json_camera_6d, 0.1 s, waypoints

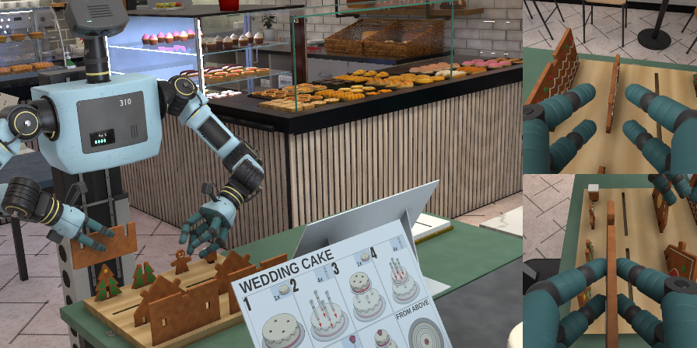R -363 149 1600, 63 46 63, 62 18 -76, 1, tips 19 -8 130, 19 10 130, -19 9 131, -19 -9 130. L -155 166 1609, -55 71 -44, -73 -15 67, 24, tips 19 20 131, 19 -20 131, -19 -20 131, -19 20 131. Base. Camera 736, -5 -96 -28
{"right": {"position": [-0.363, 0.149, 1.600], "rotation": [0.464, -0.870, 0.167, 0.621, 0.185, -0.762], "gripper": 0.001, "thumb": [0.019, -0.008, 0.130], "index": [0.019, 0.010, 0.130], "middle": [-0.019, 0.009, 0.131], "ring": [-0.019, -0.009, 0.130]}, "left": {"position": [-0.155, 0.166, 1.609], "rotation": [-0.412, -0.684, -0.602, -0.729, -0.149, 0.668], "gripper": 0.024, "thumb": [0.019, 0.020, 0.131], "index": [0.019, -0.020, 0.131], "middle": [-0.019, -0.020, 0.131], "ring": [-0.019, 0.020, 0.131]}, "base": [0.000, 0.000, 0.000]}

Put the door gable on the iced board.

{"right": {"position": [-0.385, 0.126, 1.594], "rotation": [0.460, -0.873, 0.162, 0.618, 0.184, -0.764], "gripper": 0.000, "thumb": [0.019, 0.004, 0.125], "index": [0.019, -0.009, 0.121], "middle": [-0.019, -0.010, 0.120], "ring": [-0.019, 0.009, 0.121]}, "left": {"position": [-0.186, 0.188, 1.585], "rotation": [-0.449, -0.691, -0.566, -0.661, -0.169, 0.731], "gripper": 0.024, "thumb": [0.019, 0.020, 0.131], "index": [0.019, -0.020, 0.131], "middle": [-0.019, -0.020, 0.131], "ring": [-0.019, 0.020, 0.131]}, "base": [0.000, 0.000, 0.000]}
